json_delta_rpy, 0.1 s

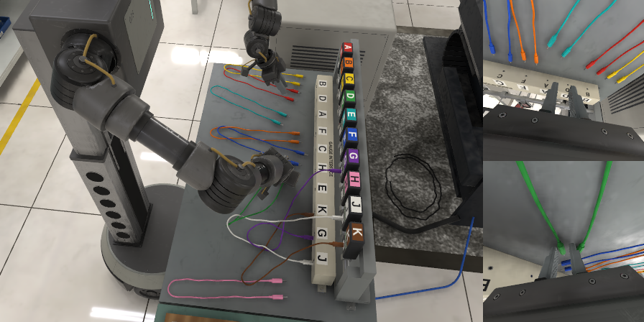R 539 -83 19, 18 47 -87, -93 36 0, 22. L 512 215 137, 50 0 -87, 1 100 0, 22. Base. Camera 473 -879 1178, -6 59 -81, 99 11 1

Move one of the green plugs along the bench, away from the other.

{}
